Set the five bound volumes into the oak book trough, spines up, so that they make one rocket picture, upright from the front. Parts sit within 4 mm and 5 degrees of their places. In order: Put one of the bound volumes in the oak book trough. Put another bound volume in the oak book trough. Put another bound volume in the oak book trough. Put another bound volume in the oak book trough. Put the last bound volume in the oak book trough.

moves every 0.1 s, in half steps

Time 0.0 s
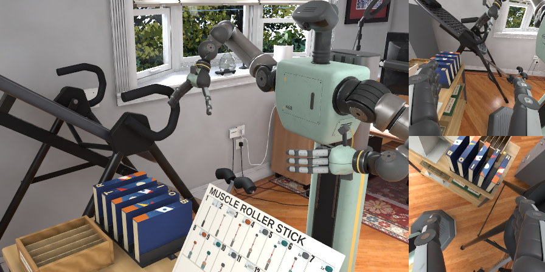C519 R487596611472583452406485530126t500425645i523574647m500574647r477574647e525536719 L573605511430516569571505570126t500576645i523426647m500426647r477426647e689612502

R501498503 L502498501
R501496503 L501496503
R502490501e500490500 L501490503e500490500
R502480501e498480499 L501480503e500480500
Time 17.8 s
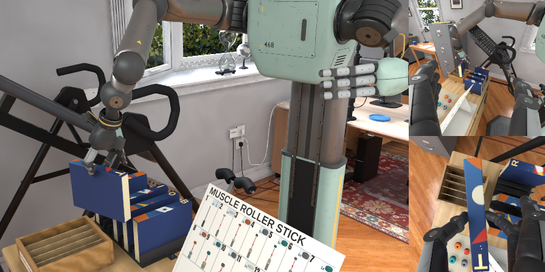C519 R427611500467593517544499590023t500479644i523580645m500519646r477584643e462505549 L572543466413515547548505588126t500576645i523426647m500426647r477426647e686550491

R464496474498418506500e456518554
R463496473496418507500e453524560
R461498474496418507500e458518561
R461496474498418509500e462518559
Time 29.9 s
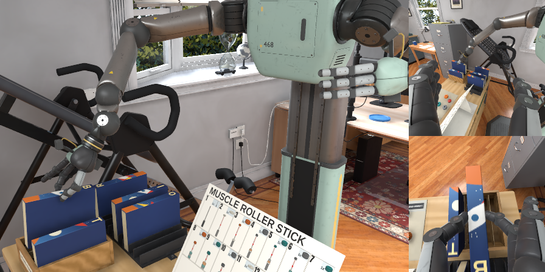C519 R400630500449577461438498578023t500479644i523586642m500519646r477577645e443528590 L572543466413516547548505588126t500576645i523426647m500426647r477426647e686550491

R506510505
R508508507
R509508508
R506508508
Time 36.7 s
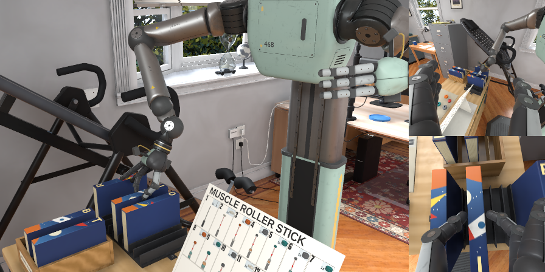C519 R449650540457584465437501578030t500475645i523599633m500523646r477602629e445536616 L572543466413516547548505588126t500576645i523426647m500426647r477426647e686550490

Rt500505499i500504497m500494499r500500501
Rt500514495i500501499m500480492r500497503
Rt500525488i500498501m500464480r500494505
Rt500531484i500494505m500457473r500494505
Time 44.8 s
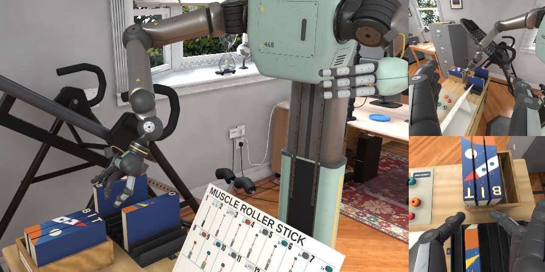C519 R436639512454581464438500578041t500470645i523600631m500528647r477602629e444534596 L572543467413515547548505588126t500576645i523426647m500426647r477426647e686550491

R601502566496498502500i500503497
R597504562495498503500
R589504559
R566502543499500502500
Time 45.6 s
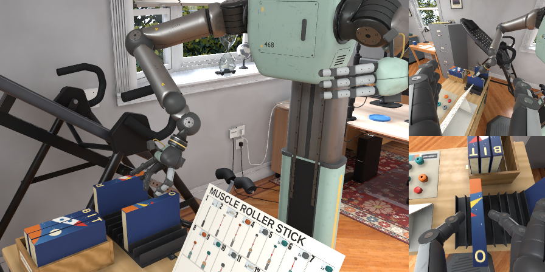C519 R460640527452579461437501578041t500470645i523600631m500528647r477602629e444538603 L572543466413516547548505588126t500576645i523426647m500426647r477426647e686550490

hold
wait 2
R499512502
R499524502
R502532501
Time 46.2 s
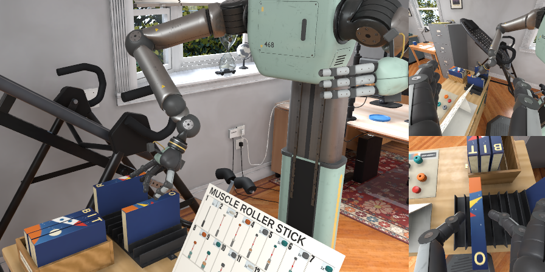C519 R460643527452579461437501578041t500470645i523600631m500528647r477602629e444538602 L572543467413516547548505588126t500576645i523426647m500426647r477426647e686550490

R502534501t500501500i500502498m500498500
R500534503t500505500m500495500
R500528503t500508500m500492500
R500514503t500511500m500490500
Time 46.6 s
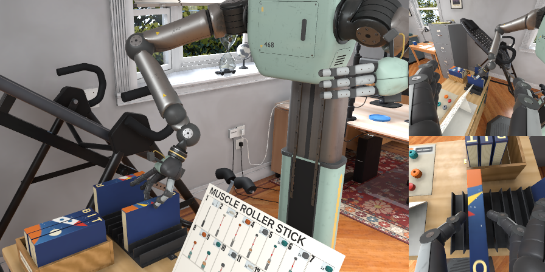C519 R460650527452579461437501578033t500474645i523600632m500524647r477602629e445541598 L572543466413516547548505588126t500576645i523426647m500426647r477426647e686550490

Rt500507498i500502498m500488497r500498501
R500500503t500518493i500499500m500473488r500495504
Rt500528486i500497503m500458475r500494505
Rt500531484i500495504m500456472r500494505
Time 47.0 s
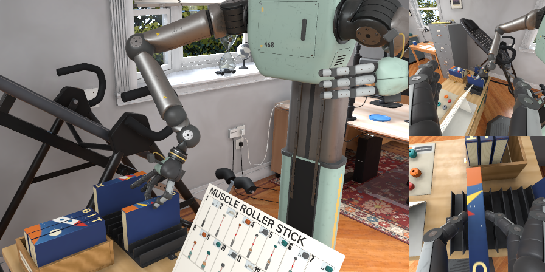C519 R460651527452579461437501578024t500478644i523596635m500519646r477598632e445541597 L572543466413516547548505588126t500576645i523426647m500426647r477426647e686550490

Rt500531484i500495503m500456472r500494505
R502494501i500495504r500493505
R502468501i500495504r500493504
R502438501i500493504r500493504
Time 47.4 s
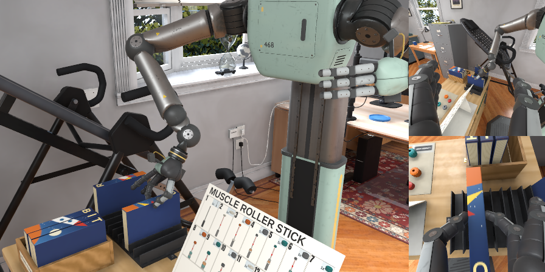C519 R460649527452579461437501578023t500479644i523591639m500519646r477590638e445540598 L572543466413516547548505588126t500576645i523426647m500426647r477426647e686550490

R502406501i500497502r500493504
R503384503r500493504
R500376503i500504497r500493504e493474523
R496384502t500530485r500493503e492468491
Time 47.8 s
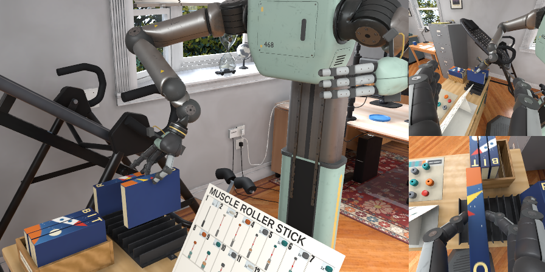C519 R460627527453579461437501578023t500479644i523585642m500519646r477582643e443535607 L572543467413516547548505588126t500576645i523426647m500426647r477426647e686550490

R480400493e493464486
R459426489e495462503
R424458493500502503500e496466544
R391482498e503476576
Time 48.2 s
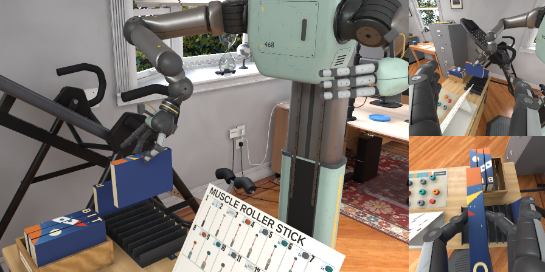C519 R452611525452579461437501578023t500479644i523584643m500519646r477577645e442527610 L572543466413515547548505588126t500576645i523426647m500426647r477426647e686550490

R370494504497500503500e507480583
R365496503495498506500
R367496501493500508500
R368494497495500506500e503488524
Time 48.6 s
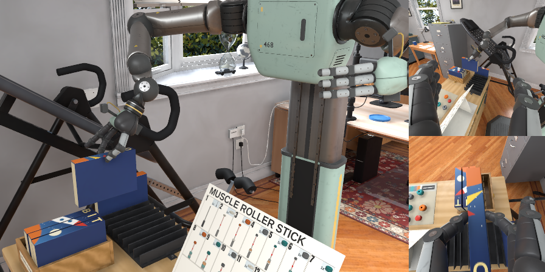C519 R423611525449576460438500578023t500479644i523584643m500519646r477577645e444524624 L571542467413516547548505588126t500576645i523426647m500426647r477426647e686550490

R373494482496500507500e497490492
R376494467495500509500e493498468
R399500455493500508500e492506451
R423508449493500508500
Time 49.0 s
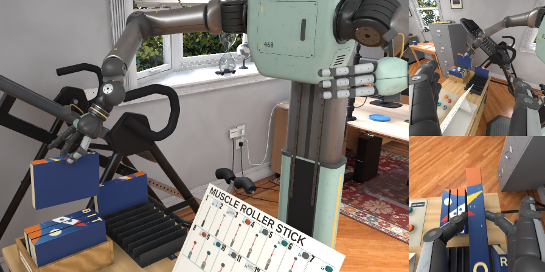C519 R397611519446573458438499578023t500479644i523584643m500519646r477577645e443524619 L571543467413516547548505588126t500576645i523426647m500426647r477426647e686550490

R452532461
R477556480
R494566495
R501560498497500503500
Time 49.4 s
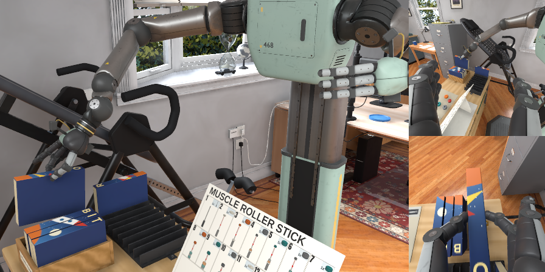C519 R389622513445571457437499578023t500479644i523584643m500519646r477577645e442530610 L571543466413516547548505588126t500576645i523426647m500426647r477426647e686550491

R503538503
R503512503
hold
hold
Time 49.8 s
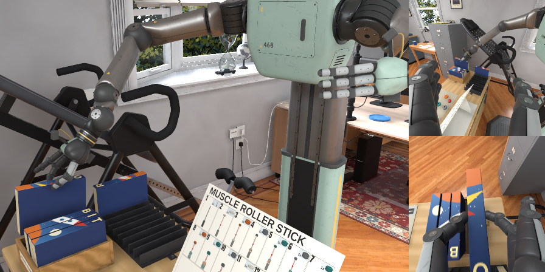C519 R389628513444570456438499578023t500479644i523584643m500519646r477577645e443533608 L571543467413516547548505588126t500576645i523426647m500426647r477426647e686550491

hold
hold
hold
R503494500
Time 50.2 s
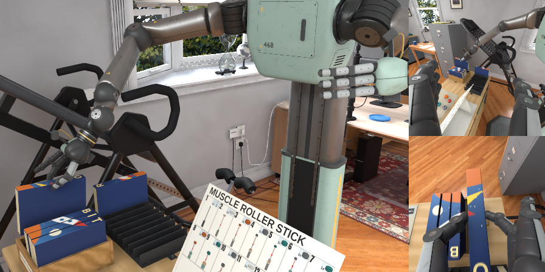C519 R389628513444570456438499578023t500479644i523584643m500519646r477577645e443533608 L571543467413516547548505588126t500576645i523426647m500426647r477426647e686550491

hold
hold
hold
R503498503502500501500
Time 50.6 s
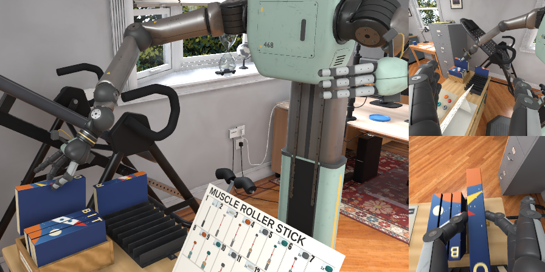C519 R390627513444570456438499578023t500479644i523584643m500519646r477577645e443533608 L571543467413516547548505588126t500576645i523426647m500426647r477426647e686550491

R502502501
R502508501
R503510503
R505508504
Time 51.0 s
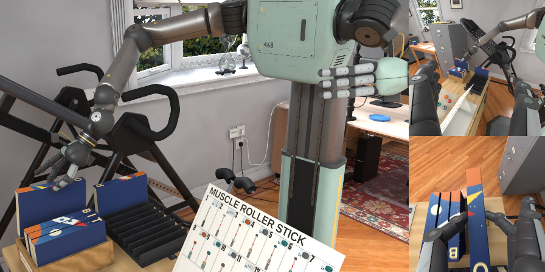C519 R390630513444570457438498578023t500479644i523584643m500519646r477577645e443534607 L571543467413516547548505588126t500576645i523426647m500426647r477426647e686550491

R505506507499502502500
R502504510
R504504511
R504504511
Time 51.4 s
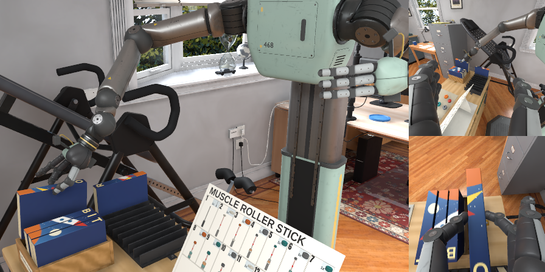C519 R390632514443570457438498579023t500479644i523584643m500519646r477577645e443535607 L572543467413516547548505588126t500576645i523426647m500426647r477426647e686550491

R506508508
R505508504
R505506504
hold
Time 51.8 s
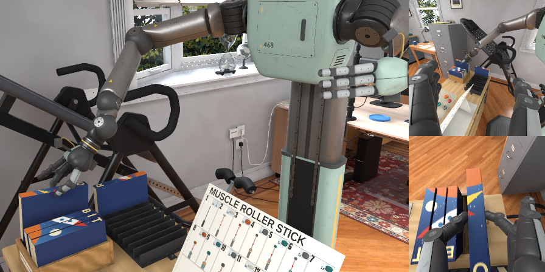C519 R390634515443570457438498579023t500479644i523584643m500519646r477577645e444536607 L571543467413516547548505588126t500576645i523426647m500426647r477426647e686550491

hold
hold
R504502501
R503510500
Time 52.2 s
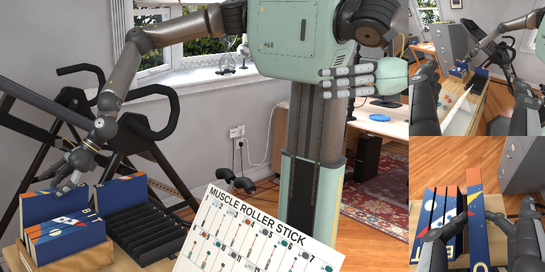C519 R391635515443570457438498579023t500479644i523584643m500519646r477577645e444536607 L572543467413516547548505588126t500576645i523426647m500426647r477426647e686550491

R500522497504500498500
R494532495507500492500
R491544492508500491500
R489552491509500489500
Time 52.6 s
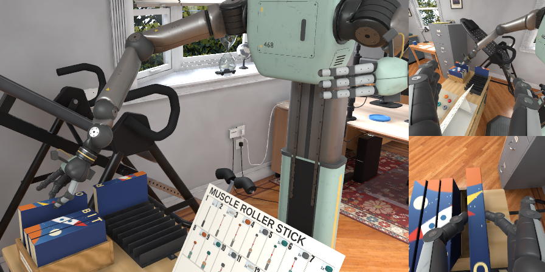C519 R389645513447575460438498579023t500479644i523584643m500519646r477577645e445540600 L571543467413516547548505588126t500576645i523426647m500426647r477426647e686550491

R492542493508500491500t500529486m500457473
R494528495505500494500t500522491i500504497m500466482
R498512499t500508498i500502499m500487496
Rt500499500i500501500m500500501
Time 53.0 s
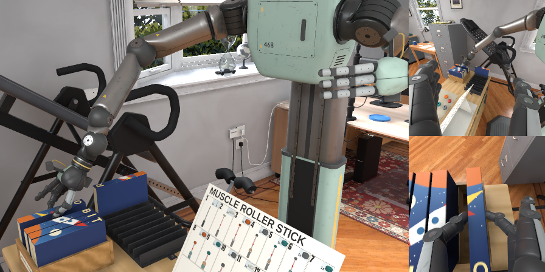C519 R388650512450578463438498578025t500478644i523583644m500520646r477577645e447544593 L572543467413516547548505588126t500576645i523426647m500426647r477426647e686550491

Rm500501500
hold
Rt500499500
Rt500498500i500503498m500501499r500505498
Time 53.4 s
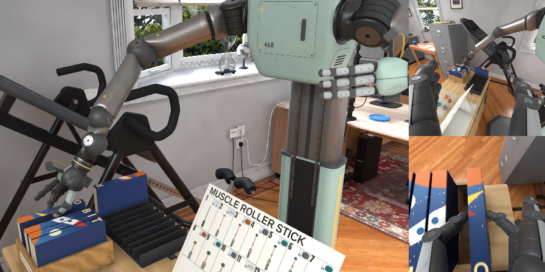C519 R388651512450578463438498578029t500477644i523584643m500523646r477577645e447544593 L572543466413516547548505588126t500576645i523426647m500426647r477426647e686550490

hold
R502498504i500502499
Rt500501500i500502499
Rt500501500i500500501
Ri500501500
hold
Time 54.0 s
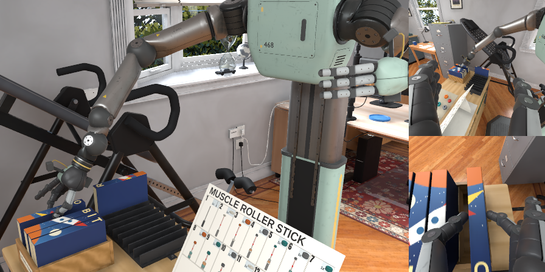C519 R388651512450578463438498578030t500476644i523588641m500524646r477582643e447544593 L572543467413516547548505588126t500576645i523426647m500426647r477426647e686550491

R502490501t500498500i500501500m500502500
R502454501t500495500i500506496m500504500r500509495
R502414501m500504501r500513492
R503402508503500497500t500496501i500507495r500515490
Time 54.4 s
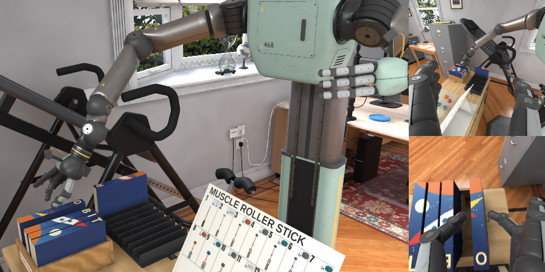C519 R388639512450578463438498578038t500472644i523592638m500527646r477591638e445539597 L572543466413516547548505588126t500576645i523426647m500426647r477426647e686550491

R508418515506502490500t500497501i500506496r500512492
R516450524507512477500m500501500r500508494
R524480537509526463500i500505496r500505496
R532496549509550450500i500507494
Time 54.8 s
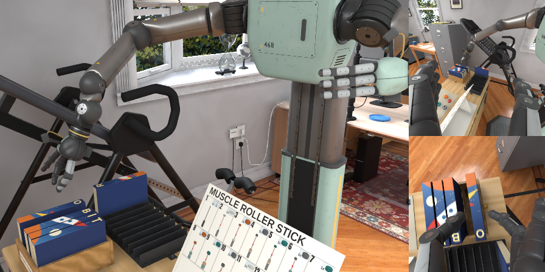C519 R392630518463589473450506586041t500470645i523598633m500528647r477601630e443531601 L572543467413516547548505588126t500576645i523426647m500426647r477426647e686550490

R538496554507574443500
R539498555509590444500r500501499
R539498555513598448500
R539498555519602453500i500502498e511506423
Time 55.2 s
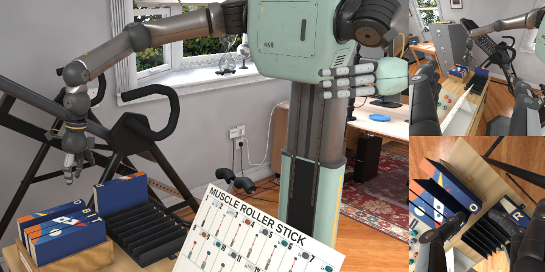C519 R401630530491599494517507598041t500470645i523601631m500529647r477602629e443532594 L572543467413516547548505588126t500576645i523426647m500426647r477426647e686550490

R539500555527602460500e519496408
R539500555530606468500e519490408
R539498555532606478500e519492429
R540496558531604492500i500503497e503494484
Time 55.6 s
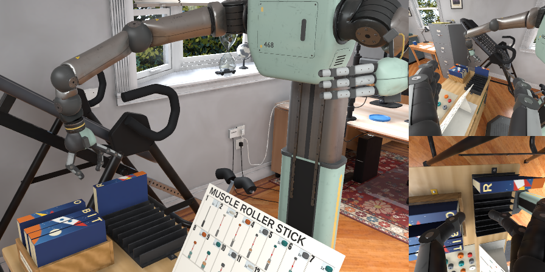C519 R409631542516598512580479556041t500470645i523601631m500529647r477603629e446530579 L572543466413516547548505588126t500576645i523426647m500426647r477426647e686550491

R540496558527600502500
R543500564523602510500
R544502565522604514500
R541504562522604517500e490496582
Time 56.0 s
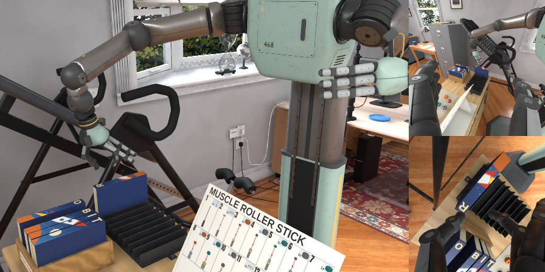C519 R418631555520597515597483481041t500470645i523601631m500529647r477603629e443531595 L572543467413516547548505588126t500576645i523426647m500426647r477426647e686550491

R541510557520602517500e491478569
R539520550518592516500e494474550
R533530542516576512500e498486527
R522532530510550506500e499496510
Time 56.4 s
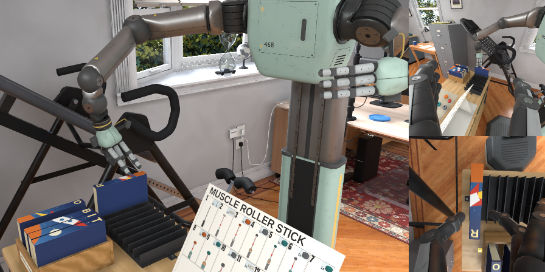C519 R426636564520597516568498427041t500470645i523601631m500529647r477603629e442526606 L572543467413515547548505588126t500576645i523426647m500426647r477426647e686550490

R511530518505526504500
R505518507502510501500
R502508504
hold
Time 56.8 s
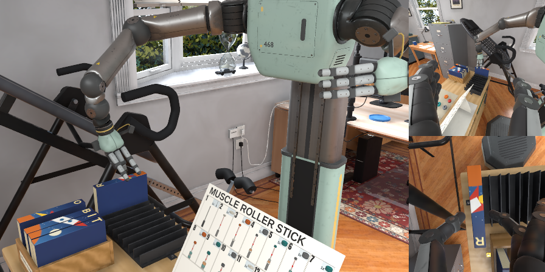C519 R427639565520597516562500422041t500470645i523601631m500529647r477603629e442527607 L572543467413516547548505588126t500576645i523426647m500426647r477426647e686550490

hold
R502510501
R503522500
R503532500
R502536501t500502500i500502498m500498500
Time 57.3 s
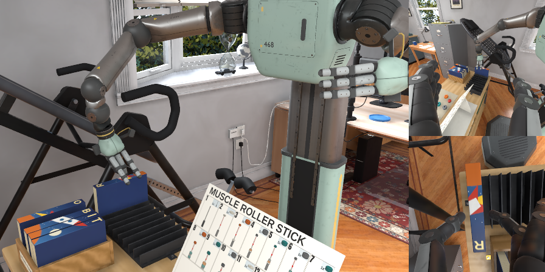C519 R427644565520597516562499422041t500470645i523601631m500529647r477603629e442530605 L572543467413516547548505588126t500576645i523426647m500426647r477426647e686550490

R500534503t500506500m500495500
R502528501t500509500m500491500
R502514501m500489500
Rm500495500
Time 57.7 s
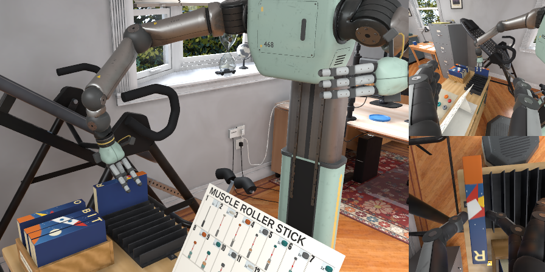C519 R427650565520597516562500422028t500476645i523600632m500521647r477603629e443534603 L572543467413516547548505588126t500576645i523426647m500426647r477426647e686550490

Rt500502499
Rt500514495i500501499m500481492r500497503
Rt500525489i500498502m500464481r500494505
Rt500533483i500495504m500455471r500494505
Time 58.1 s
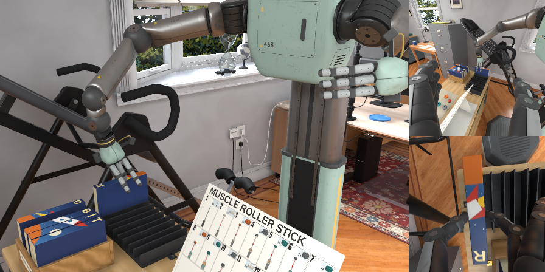C519 R427650565520597516562499422024t500478645i523598633m500519646r477599632e443534603 L572543467413516547548505588126t500576645i523426647m500426647r477426647e686550491

R502494501i500493505r500494505
R502470501i500493505m500455471r500494505
R500442500i500493505r500494505
R500410500i500493504r500494504
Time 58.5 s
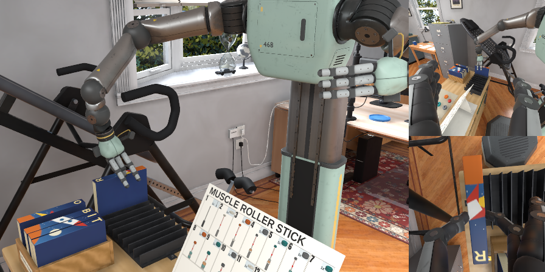C519 R427642565520597516562500422023t500479644i523590639m500520646r477592638e442531605 L571543467413516547548505588126t500576645i523426647m500426647r477426647e686550491

R502386501e492434530
R502378501i500496502r500497502e495422524
R503382500i500495503r500496503e497422516
R501398496501498498500i500494503e498432506
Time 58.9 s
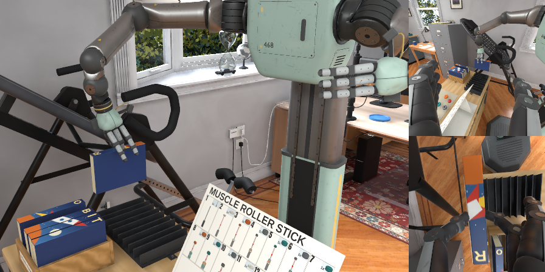C519 R427618565520597515563499422023t500479644i523583643m500520646r477588641e441516612 L572543467413516547548505588126t500576645i523426647m500426647r477426647e686550491

R498418487501496498500r500499501e500444487
R499452465500486500500r500502499e500466460
R503478439500472500500i500497501e501482429
R507492421501452498500e504490400
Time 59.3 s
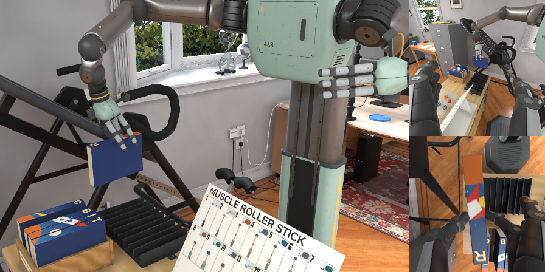C519 R426610556518597518574499433023t500479644i523578645m500520646r477588641e441507605 L571543467413516547548505588126t500576645i523426647m500426647r477426647e686550490

R512494410500436500500e510490390
R513496408500426500500e518490391
R509496416500422500500e525488395
R498494429499420502500
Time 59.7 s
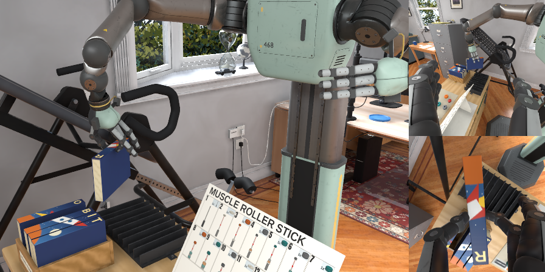C519 R428610536506597525598499483023t500479644i523577645m500520646r477589640e444505582 L572543466413516547548505588126t500576645i523426647m500426647r477426647e686550491

R485494444499420502500
R472496462499420502500
R464496469499420502500
R461496472500420500500
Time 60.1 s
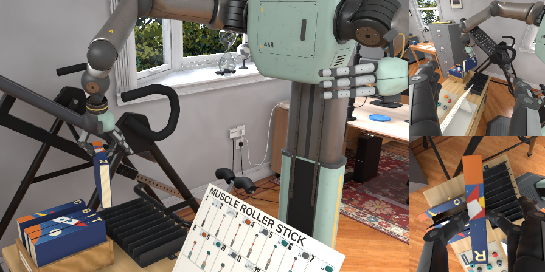C519 R421610527490597523591500542023t500479644i523577645m500520646r477589640e448502572 L572543466413516547548505588126t500576645i523426647m500426647r477426647e686550491

R462494470500420500500e505500488
R462494470499420502500e497506503
R464496471499420502500e494510510
R465496473497420503500e489514522
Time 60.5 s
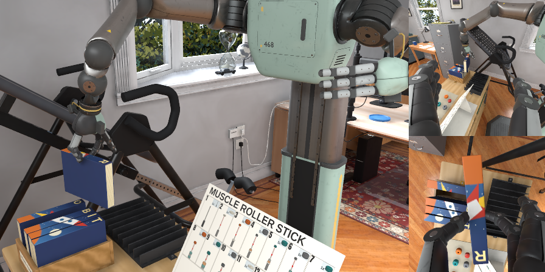C519 R412610520478597513551500586023t500479644i523577645m500520646r477589640e448503572 L572543466413516547548505588126t500576645i523426647m500426647r477426647e686550491

R464496474498420506500e485522529
R463496473498420506500e484530534
R463496473499420507500e487522534
R463494473498420509500e489512528
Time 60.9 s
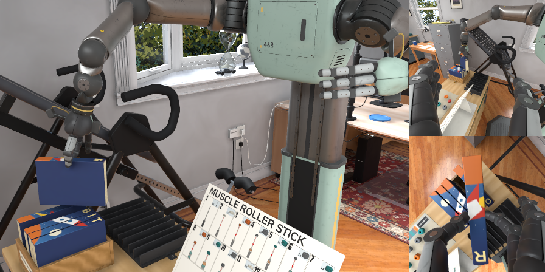C519 R404610513471595496494502600023t500479644i523577645m500520646r477589640e445508579 L572543467413516547548505588126t500576645i523426647m500426647r477426647e686550491

R464494471498420511500e491510526
R466494476499426510500e493510520
R469496478499434510500
R478496483499452507500
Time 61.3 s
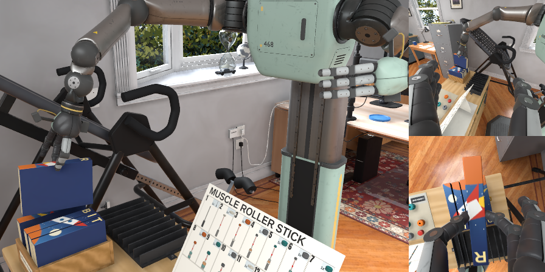C519 R396610507470593480445500583023t500479644i523577645m500520646r477589640e444509584 L572543467413516547548505588126t500576645i523426647m500426647r477426647e686550491

R487496491500470506500e499514502
R495494496500484503500
R500496503499496502500
hold
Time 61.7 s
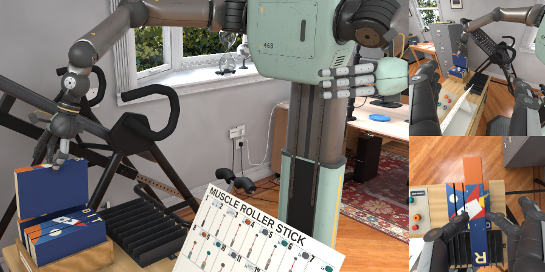C519 R394610506470593477437499578023t500479644i523577645m500520646r477589640e443511585 L572543466413516547548505588126t500576645i523426647m500426647r477426647e686551491

R505494504
hold
hold
R503496503
